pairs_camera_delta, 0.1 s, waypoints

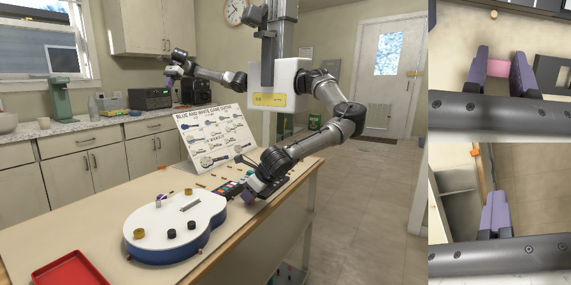R -239 -300 1231, -33 93 -13, -78 -19 60, 0. L 119 182 803, -39 72 57, 66 -22 72, 29. Base. Camera 436, -3 -96 -27

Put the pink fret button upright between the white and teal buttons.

R: position x=+0 y=+1 z=+0 | L: position x=+2 y=-28 z=+3 rotation rx=-2.7 ry=+9.0 rz=+1.0 grip=-29 | base forward=+0 left=+0 turn_left=+0.0
